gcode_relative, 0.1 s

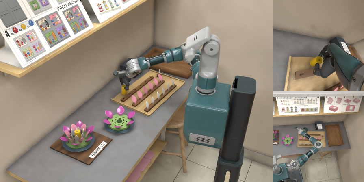R 555 -419 52, 1 1 -100, 67 -74 0, 14, tips 17 26 107, 17 66 108, 7 45 63, -10 43 56, -22 42 51. Base. Camera -10 1113 1125, 25 -79 -56, -95 -30 0

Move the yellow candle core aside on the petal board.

G91 G1 X0.0 Y0.0 Z-1.0 A0.0 B0.0 C0.0 S0.0
M100 (thumb) 0.1 -1.8 0.5
M100 (index) -0.5 2.5 1.0
